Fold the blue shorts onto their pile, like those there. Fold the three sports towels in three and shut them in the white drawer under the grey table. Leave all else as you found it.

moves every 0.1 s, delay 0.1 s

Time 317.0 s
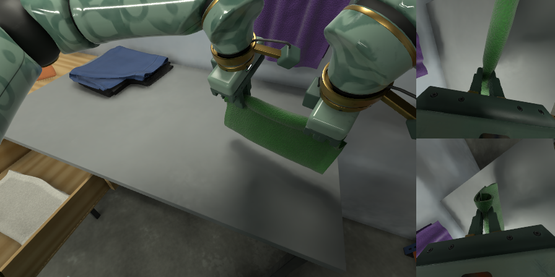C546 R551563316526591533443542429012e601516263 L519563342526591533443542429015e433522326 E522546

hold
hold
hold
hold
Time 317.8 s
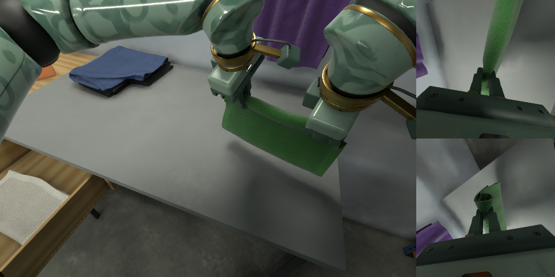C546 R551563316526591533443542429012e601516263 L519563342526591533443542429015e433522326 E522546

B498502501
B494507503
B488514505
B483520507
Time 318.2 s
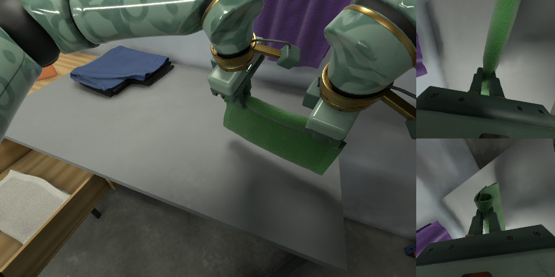C546 R551563316526591533443542429012e600516262 L519563342526591533443542429015e432522326 E522546

R498499499 B478525509
B474530510
B470534512
B466538514
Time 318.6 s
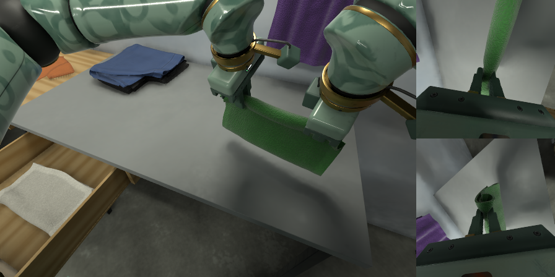C546 R551563316526591533443542429012e600516263 L519563342526591533443542429015e432522326 E522546

B463541515
B463542515
B462543515
B461544516
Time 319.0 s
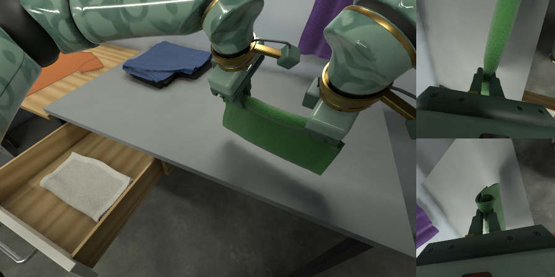C546 R551563316526591533443542429012e601516263 L520563342526591533443542429015e433522327 E522546

B462542515
B464541515
B467538513
B471534512
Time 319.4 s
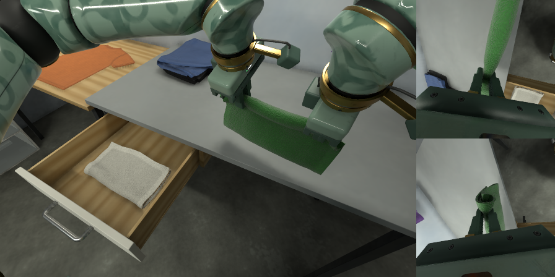C546 R551563316526591533443542429012e601516263 L520563342527591533443542429015e433522327 E522546

B474530511
B478524509
B483519507
B489513505
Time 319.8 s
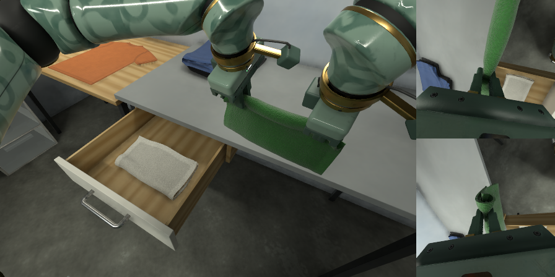C546 R552563316526591533443542429012e601516263 L520563342527591533444542429015e433522327 E522546

B494507502
B498506502
B501513504
L499499500 B503526508
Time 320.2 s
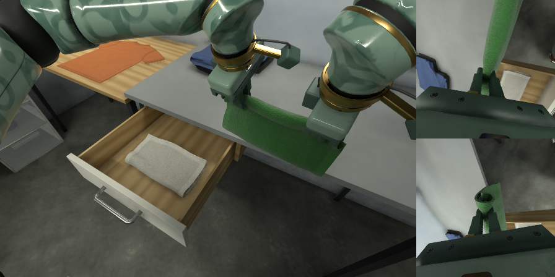C546 R551563316526591533443542429012e600516263 L520563342527591533443542429015e433522326 E522546

B504539512
B504549516
R498499500500500499500 B504557519
B505562520
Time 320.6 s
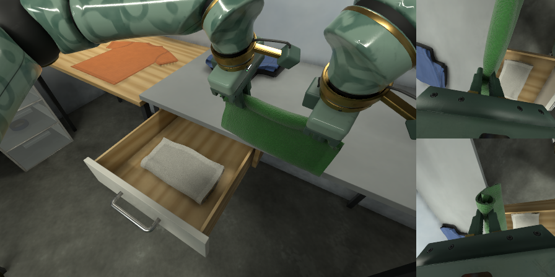C546 R551563316526591533443542429012e600516263 L519563342526591533443542429015e433522326 E522546

B505564520
B505561520
B504556518
B504549516
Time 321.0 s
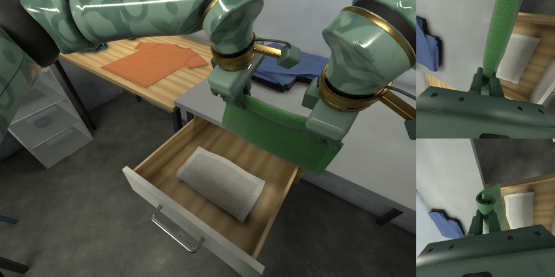C546 R551563316527591533443542429013e601516262 L520563342527591532444542429015e433522326 E522546

B503539512
B502526508
B501513504
hold
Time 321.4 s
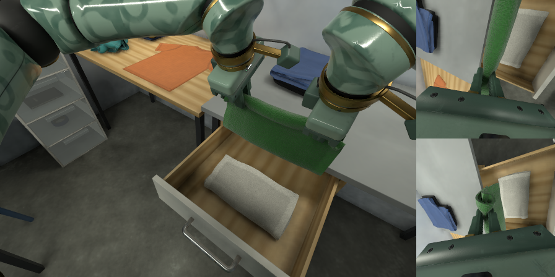C546 R552563316527591533443542429013e601516262 L520563342527591532444542429015e433522326 E522546

hold
hold
hold
hold
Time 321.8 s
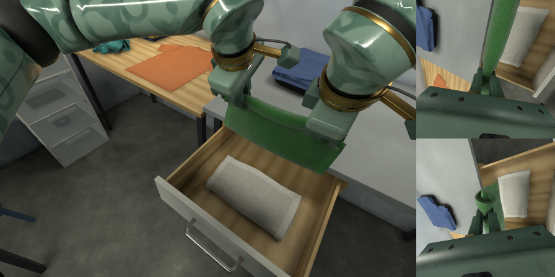C546 R551563316526591533443542429013e600516263 L519563342526591533443542429015e433522326 E522546

hold
hold
hold
hold
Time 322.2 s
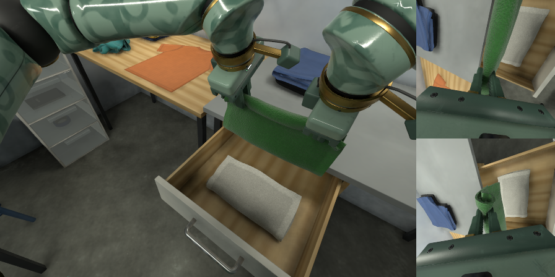C546 R551563316526591533443542429013e600516263 L519563342526591533443542429015e433522326 E522546

hold
hold
hold
hold
